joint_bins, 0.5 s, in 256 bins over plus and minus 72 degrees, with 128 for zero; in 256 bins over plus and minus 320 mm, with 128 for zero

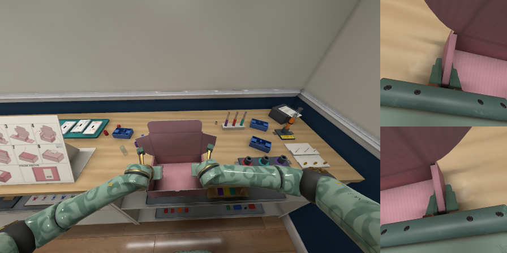R joints 55 26 -86 111 48 -104 117, 456 -72 23, 57 0 -82, 0 -100 1, 10. L joints 32 36 -59 120 41 -101 96, 447 153 23, 56 0 -83, 1 -100 0, 9. Torso joints 330. Base. Head -2 43. Camera 150 -3 572, 73 -3 -68, -3 -100 0

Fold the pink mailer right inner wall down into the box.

130 126 129 128 132 125 129 0 129 129 129 128 129 129 127 0 128 128 128 128 128 128
